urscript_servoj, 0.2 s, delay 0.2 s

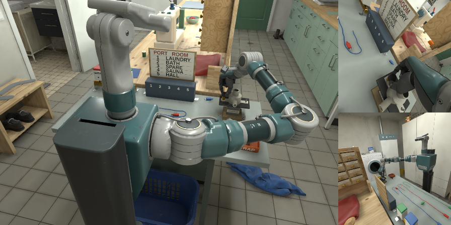R joints 81 64 -69 92 92 -66 -9, 594 -268 1007, 0 0 -100, 82 58 0, 9, tips 14 30 124, 16 65 125, 6 43 69, -10 40 61, -21 40 56. Torso joints 654. Base. Camera -380 -223 1558, 80 18 -58, 22 -97 0
servoj([1.4140, 1.1111, -1.2106, 1.6036, 1.5980, -1.1514, -0.1539])
rq_move(230)
set_thumb([0.014, 0.030, 0.124])
set_index([0.016, 0.065, 0.125])
set_middle([0.006, 0.043, 0.069])
set_ring([-0.010, 0.040, 0.061])
set_little([-0.021, 0.040, 0.056])
set_torso([0.654])
set_base([0.000, 0.000, 0.0000])

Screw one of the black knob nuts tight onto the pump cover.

servoj([1.4768, 1.0745, -1.3086, 1.8127, 1.0523, -1.3595, 0.9341])
rq_move(255)
set_thumb([0.017, 0.050, 0.117])
set_index([0.018, 0.047, 0.118])
set_middle([0.006, 0.044, 0.065])
set_ring([-0.010, 0.042, 0.057])
set_little([-0.021, 0.040, 0.054])
set_base([0.000, 0.000, 0.0001])
